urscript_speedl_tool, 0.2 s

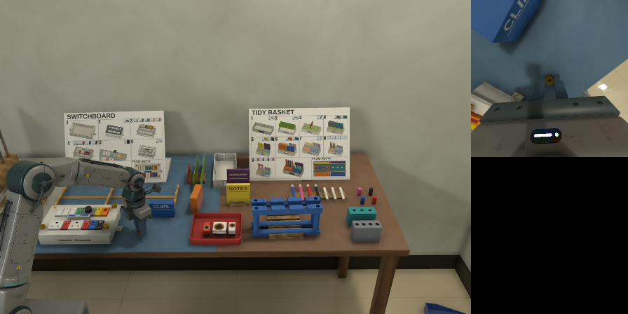R -365 1045 1164, 0 100 0, 71 0 -71, 18. Base. Camera 1064, -1 54 84, 100 2 0

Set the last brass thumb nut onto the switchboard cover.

speedl(in_tool([0.001, -0.001, -0.080, 0.00, -0.01, -0.17]), a=5)
rq_move(255)
set_base([0.000, 0.000, 0.00])
